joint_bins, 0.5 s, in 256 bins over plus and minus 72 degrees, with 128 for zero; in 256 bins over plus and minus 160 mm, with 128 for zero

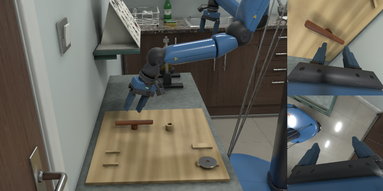R joints 46 -10 126 7 -111 90, 307 -411 1031, 15 1 -99, 72 -69 11, 94. L joints 22 15 70 6 -60 -75, 592 398 902, 44 8 -90, 69 60 39, 47. Torso joints 841. Base. Camera 335 1395 1408, 19 -89 -40, -98 -19 -4

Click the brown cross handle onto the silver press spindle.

128 128 128 128 128 128 255 129 130 124 129 130 195 128 128 128 128 128
